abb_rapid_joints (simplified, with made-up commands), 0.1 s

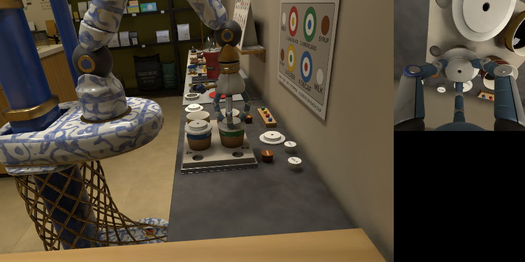R joints 2 26 -5 119 4 35 -87, 455 -42 119, 0 0 -100, 21 98 0, 54, tips 0 -35 146, 30 18 146, -31 17 146. Torso joints 528. Base. Camera 369 -808 453, -3 90 -43, 100 -1 -9
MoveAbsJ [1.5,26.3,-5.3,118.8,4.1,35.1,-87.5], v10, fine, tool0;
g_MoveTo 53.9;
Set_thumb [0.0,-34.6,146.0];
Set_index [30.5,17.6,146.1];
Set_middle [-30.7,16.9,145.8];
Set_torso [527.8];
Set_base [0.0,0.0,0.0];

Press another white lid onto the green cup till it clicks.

MoveAbsJ [1.5,25.5,-5.4,118.7,4.0,35.8,-87.3], v40, fine, tool0;
g_MoveTo 55.8;
Set_thumb [0.0,-36.1,146.0];
Set_index [31.0,17.9,146.0];
Set_middle [-31.2,17.2,145.8];
Set_base [0.0,0.1,0.0];
